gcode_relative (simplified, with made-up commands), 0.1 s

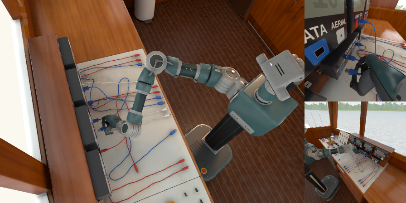R 607 -418 879, 48 -17 -86, -32 -95 1, 4, tips 18 33 107, 19 59 108, 6 45 63, -10 42 56, -22 42 51. Base. Camera 745 -10 1985, -35 -30 -89, -76 64 8

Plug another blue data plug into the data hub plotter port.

G91 G1 X0.0 Y0.0 Z0.0 A0.0 B0.0 C0.0 S0.0
M100 (thumb) -0.1 -1.1 1.1
M100 (index) -0.5 1.0 1.0
